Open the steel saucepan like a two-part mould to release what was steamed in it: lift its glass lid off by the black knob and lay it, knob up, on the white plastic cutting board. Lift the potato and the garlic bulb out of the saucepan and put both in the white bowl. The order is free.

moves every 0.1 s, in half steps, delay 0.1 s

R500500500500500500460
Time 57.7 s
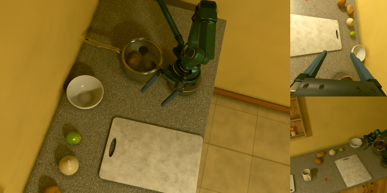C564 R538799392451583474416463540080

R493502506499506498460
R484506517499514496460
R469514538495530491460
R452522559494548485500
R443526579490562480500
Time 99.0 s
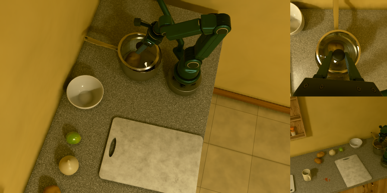C564 R529823461470594515537497593040

R500458500
R500458500
R500466500
R500480500
hold
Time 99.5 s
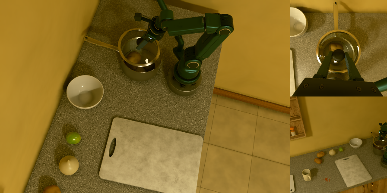C564 R529816461469594515537497593040

hold
hold
R501498487500494500500
R502498470500484500500
R507496444499470498500
R509494421499456498500
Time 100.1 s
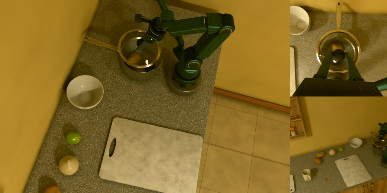C564 R529815458469594514531497595040

R510494404499448496500
R512496397499444496500
R515496392499442496500
R514496390497440497500
R516496389499440496500
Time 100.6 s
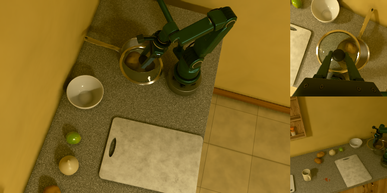C564 R531814436468595501491496600040

R516498387498440494500
R516500387499440496500
R518502387499442496500
R519510384499444496500
R520520380501448496500
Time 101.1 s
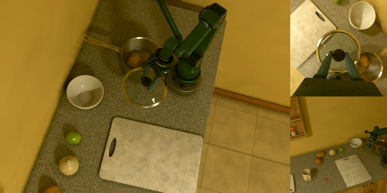C564 R535815409475596487444497583040

R521534376501452496500
R522544373501456496500
R524552373501458496500
R523554371501460496500
R522556373501462496500
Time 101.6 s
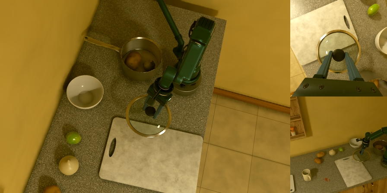C564 R539824384483597482421498562040

R521560376501466496500
R519564384501472496500
R516564396499476498500
R513558421499484498500
R508550448499490498500
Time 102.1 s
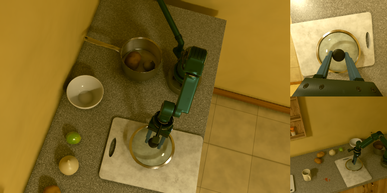C564 R543837358490598481409499542040

R502536472
R501522487
R499510496
R500506500500500500524
hold
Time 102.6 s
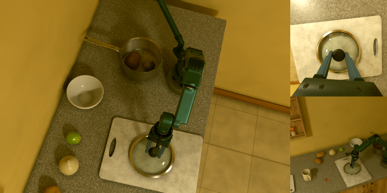C564 R544844353492598480408500539040

hold
hold
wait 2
R501484502
R502466506500500500505
R501440516500502500500
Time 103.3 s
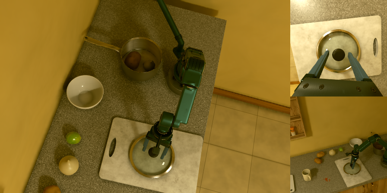C564 R544843353492598480408500539065

R501428533502506499500
R497434561503512497500
R492450590507520496500
R488468612509528495500
R486480625509532495500
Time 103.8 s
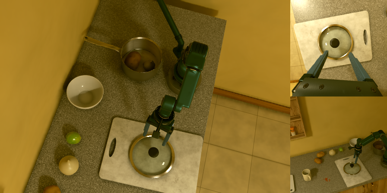C564 R543829366492598483412501547069

R486488633510534493500
R485490635510534493500
R486492633510536493500
R489494628510538493500
R492498619509542493500
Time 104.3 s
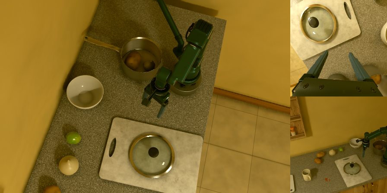C564 R540826395493599491427502568069

R496500609506548492500
R498502602506552492500
R499504598504556493500
R500506596504556493500
R500506594504556491500
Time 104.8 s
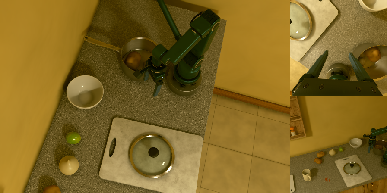C564 R540826421498600496462503592069

R500506594504556491500
R500506594504556491500
R502506595504556493500
R500506594504556493500
R501506591504554493500
